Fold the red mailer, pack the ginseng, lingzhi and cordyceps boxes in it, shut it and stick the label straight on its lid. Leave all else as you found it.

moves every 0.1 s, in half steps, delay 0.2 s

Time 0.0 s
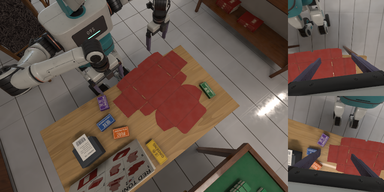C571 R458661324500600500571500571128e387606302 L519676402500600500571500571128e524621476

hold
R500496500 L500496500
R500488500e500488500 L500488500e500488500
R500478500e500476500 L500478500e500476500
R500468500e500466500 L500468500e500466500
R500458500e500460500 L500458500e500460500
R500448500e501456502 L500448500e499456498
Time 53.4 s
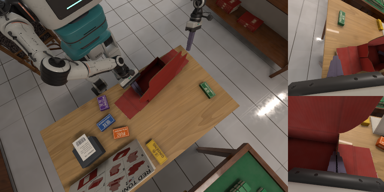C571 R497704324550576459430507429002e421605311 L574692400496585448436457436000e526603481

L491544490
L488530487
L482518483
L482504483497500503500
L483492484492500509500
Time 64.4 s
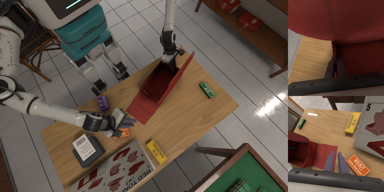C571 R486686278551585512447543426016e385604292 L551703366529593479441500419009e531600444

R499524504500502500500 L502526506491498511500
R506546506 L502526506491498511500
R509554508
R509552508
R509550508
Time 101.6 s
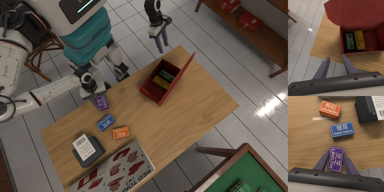C571 R436699308510596474407500464054e381604276 L533676391531593482440504420052e528589473

R583442518500484500500e576470501 L532492488512534498497
R592448519498482501500e583466505 L532492488510534499500e501496496
R594456521500482500500e583472512 L532492490510536499497e500490494
R598464524500482500500e580478515 L533492492512536498500e501486489
R601478523499482498500e580488521 L532490490511534496497e502488485
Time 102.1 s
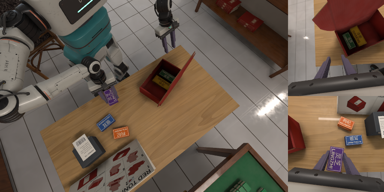C571 R456684312513596476412500452054e395597277 L541674389526595482420511441043e528587472

R605492522499480498500e577496524 L532492490511534496500
R606498523502480499500e577500531 L532492490512534498500
R605500526502480499500 L532492490512534498500
R604500524499480498500 L532492490512534498500
R606500523499480498500 L531492490512536498500
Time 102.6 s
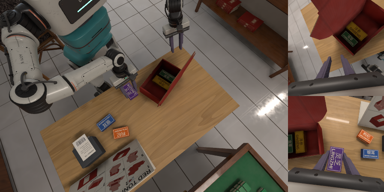C571 R487681320517596479424500435054e422594286 L552671386522596486405518476040e529583467

R606500523499480498500 L532492490511536496500
R603504522499480498500 L533492492511534496500
R599510521501480497500 L533492492512534498500
R588522519501482497500 L532492490512534498500
R554550510499490498500 L534492489511534496500
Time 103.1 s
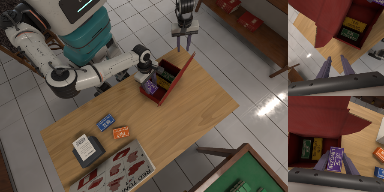C571 R514681327520596482436500423054e437597297 L560669384520597490402521507040e529583462

R519574500 L532490490510534497500
R501580497 L533490492512534498500
R499574496 L533492492512534498500
R499556498 L534492489512536498500
R498538501 L531492490511532496500
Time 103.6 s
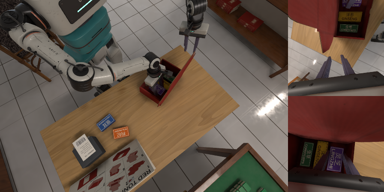C571 R523697329522596484441500419054e445607307 L569667381519598494411519541040e530584454

R500520500 L519494494506520498500
hold
hold
hold
R499500498500500500507
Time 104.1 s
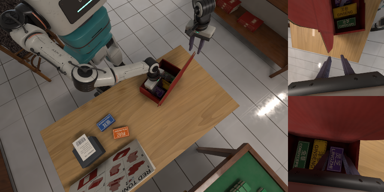C571 R523705329522596484441500419054e445613309 L574665380518598497420517558040e530585448

hold
hold
hold
R500494500
R500470500
R500442500e498460486
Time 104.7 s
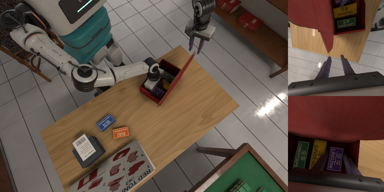C571 R523705329522596484441500419061e445613308 L574665380519598497420517558040e530585448

R498416501
R497400499500498500500
R495394489499488503500
R492398480496476508500
R489402472495468510500
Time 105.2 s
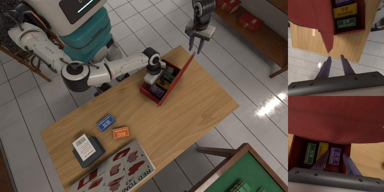C571 R522681328523596484444500417061e443599303 L574665380519598497420517558040e530585448

R489404470495464510500
R489404470495464510500
R488410468495464510500
R487428466495464510500
R488452468495464510500
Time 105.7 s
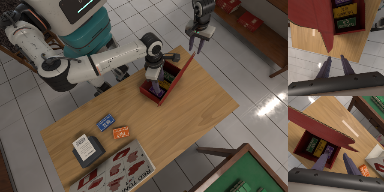C571 R520657320520597486471492405061e439587299 L574665380519598497420517558040e530585449

R488476468494464508500
R488494468494464508500
R488500468492464509500
R487502466493464511500
R487500466495464510500
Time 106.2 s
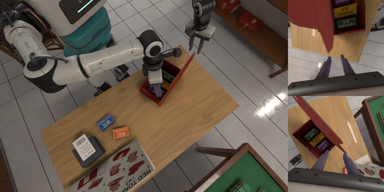C571 R516648311517598487507485401061e434582296 L574665380519598497420517558040e530585449

R488502468494464508500
R488506468494464508500
R488514468494464508500
R488528468492464509500
R487542466493464511500
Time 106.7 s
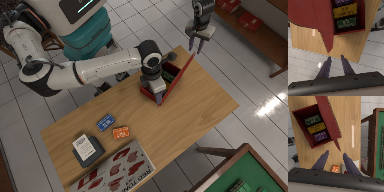C571 R513648302513598486541482411061e432583294 L574665380519598497420517558040e530585449

R487548466495464510500
R489548466494464508500
R488548468494464508500
R489544470494466508500
R492528482495480506500
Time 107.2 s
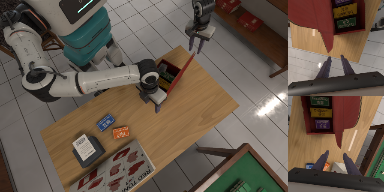C571 R510660293510598484571482432061e430588291 L574665380519598497420517558040e530585449

R498508494
R500500500500500500500
hold
R505500503500500500497 L498500494
R526500509 L496500468
R545500517 L490500442501500497500e492496442
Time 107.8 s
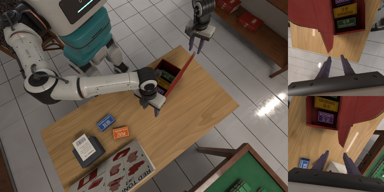C571 R509665289509598483580483442061e429591290 L574665380519598497420517558040e530585449

R543502524 L478502436
R533500532499500498497 L469500447
R528498537 L476498470
R526498536499500498497
R517500520
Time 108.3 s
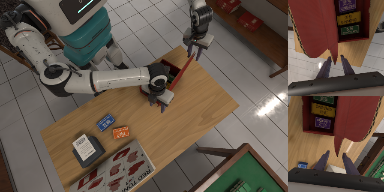C571 R517666295508598483580483442055e437592297 L570666367520598498421517558040e528585437

R506500506500500500497 L500500500
hold
R499500498500500500497
hold
R498500501500500500460 L500500500500500500460
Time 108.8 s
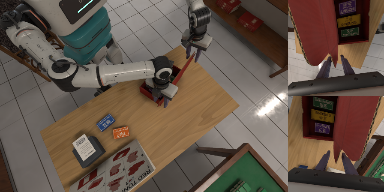C571 R521665300509598483579483442049e441593301 L569665366520598497421518558040e528585436

R495500504500500500460 L495500504
R492500507500500500476 L490500507
R488500508 L488500510
R485498511e491488490 L487500511
R487498511 L487500511
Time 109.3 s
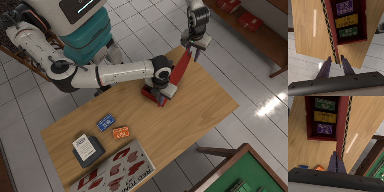C571 R520665301509598483579483442003e440592300 L568665366520598497421518558040e528584437

R488500510 L488500510
hold
L498500501
R500500500
hold
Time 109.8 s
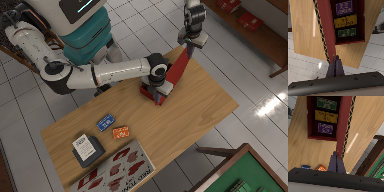C571 R517665303509598482579483442002e438591298 L565665369520598497421518558002e529583440

R499500503502502499500 L498500501498498501500
R495500506503514497500 L494500502497484503500
R493502511505528496500 L489502504495470506500
R493502513507536496500 L487502504495464506500
R493502513507536496500 L487502504495464506500
